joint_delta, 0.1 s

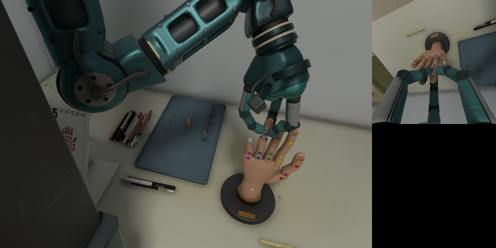R joints 53 -4 125 -43 -102 -111, 194 -283 258, 6 -14 -99, 72 69 -6, 9, tips 0 -12 151, 12 7 152, -12 7 152. Torso joints 837. Base. Camera -163 -214 553, 72 19 -67, 28 -96 3

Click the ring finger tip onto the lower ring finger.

R498496492501508510503t500519489i472486479m528486479 B500500500
